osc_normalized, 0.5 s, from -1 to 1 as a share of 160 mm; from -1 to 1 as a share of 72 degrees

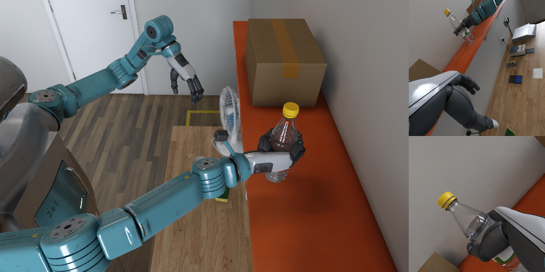R 709 40 826, 47 88 5, 88 -47 -4, 18, tips 15 28 122, 21 62 123, 4 60 122. L 441 340 716, 0 0 -100, -81 58 0, 68, tips 15 -5 125, 24 -89 125, 7 -89 125. Camera 532 -504 1324, -3 73 -68, 100 3 -1

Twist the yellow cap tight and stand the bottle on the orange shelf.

[0.005, 0.000, -0.033, 0.000, 0.000, 0.000, 0.95, 0.000, 0.000, 0.000, 0.000, 0.000, 0.000, 0.000, 0.000, 0.000, 0.000, 0.000, 0.000, 0.000, 0.000, 0.000, -0.43, 0.000, 0.000, 0.000, 0.000, 0.000, 0.000, 0.000, 0.000, 0.000]
